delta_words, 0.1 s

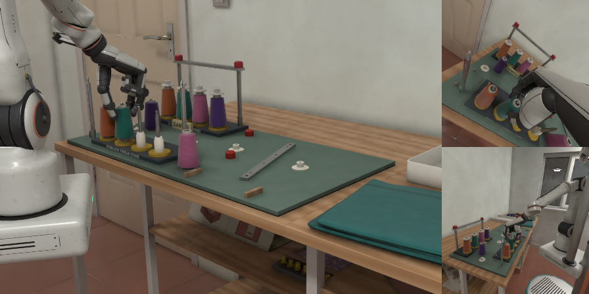R -278 346 1577, 1 100 1, 72 -1 69, 32, tips 22 38 176, 34 91 178, 9 92 178, -15 60 79, -31 59 72. Base. Camera 466, -1 28 96, 100 3 0

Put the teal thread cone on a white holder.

R down 7 tipaway 0 close 15t501514496i499492498m500493498r500500500l501500500 B500500500
